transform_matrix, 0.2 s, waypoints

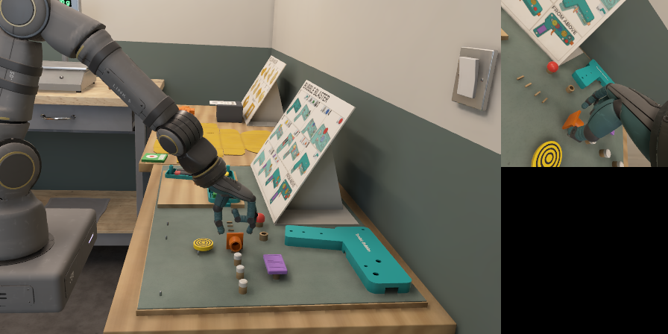R 474 -1 56, 0 1 -100, 100 2 0, 26, tips 13 12 104, 13 66 105, 6 36 62. Base. Camera 402 -820 442, 11 95 -30, 99 -10 5
matrix: -0.025 1.000 0.002 0.474 1.000 0.025 0.009 -0.001 0.009 0.002 -1.000 0.056; gripper: 0.026; thumb: 0.013 0.012 0.104; index: 0.013 0.066 0.105; middle: 0.006 0.036 0.062
base: 0.000 0.000 0.000

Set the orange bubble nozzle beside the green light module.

matrix: -0.023 1.000 0.002 0.473 1.000 0.023 0.009 -0.002 0.009 0.002 -1.000 0.042; gripper: 0.021; thumb: 0.013 0.017 0.104; index: 0.013 0.062 0.105
